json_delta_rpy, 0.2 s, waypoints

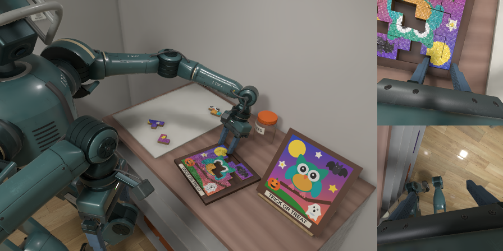R 354 -219 251, 0 0 -100, 0 -100 0, 110. L 540 301 26, -27 -23 -94, -65 76 0, 47. Base. Camera 566 -532 756, -15 78 -61, 98 20 1

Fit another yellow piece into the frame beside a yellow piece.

{"right": {"position": {"x": 0.1, "y": 0.1, "z": 0.0}}, "left": {"position": {"x": -0.2, "y": 1.0, "z": 16.0}, "grip": 0.53}, "base": {"forward": 0.1, "left": 0.0, "turn_left": 0.0}}
